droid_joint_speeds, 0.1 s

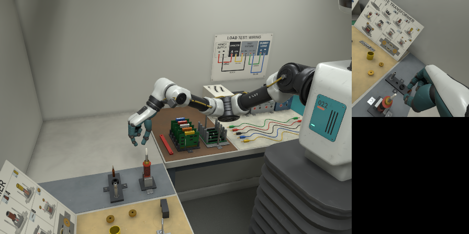R joints 14 49 112 51 -75 14, 497 -384 188, 8 11 -99, 99 9 9, 4, tips 15 33 123, 16 62 125, 7 43 73, -10 40 64, -21 39 58. Torso joints 420. Base. Camera 679 419 705, -34 -83 -45, -93 36 3

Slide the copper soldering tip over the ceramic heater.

[0.85, -0.57, -1.26, -0.29, -0.16, -0.92, 0.91, -0.004, -0.033, 0.007, -0.003, 0.019, 0.008, 0.000, 0.000, 0.015, 0.000, 0.000, 0.015, -0.002, 0.000, 0.013, 0.001, 0.000, 0.000, 0.00]
